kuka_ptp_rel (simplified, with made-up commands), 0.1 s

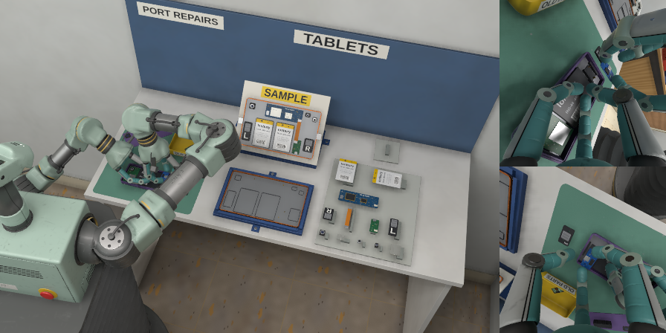R joints 103 36 -107 116 133 -114 35, 425 -211 59, -6 -26 -96, 17 95 -27, 31, tips 0 -22 145, 22 11 146, -21 11 146. L joints 42 2 -39 96 -141 105 -74, 433 -147 21, -17 -78 -60, -13 -58 80, 9, tips 0 15 147, 11 -1 144, -11 -1 144. Torso joints 257. Base. Camera -597 -644 1499, 60 10 -79, 17 -99 0

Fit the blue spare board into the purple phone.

R: PTP_REL {A1 -0.62, A2 0.09, A3 0.53, A4 -0.13, A5 -0.09, A6 -0.55, A7 0.24}
R: GRIP(15.9)
L: PTP_REL {A1 0.00, A2 0.00, A3 -0.01, A4 -0.07, A5 0.02, A6 -0.03, A7 -0.04}
L: GRIP(15.3)
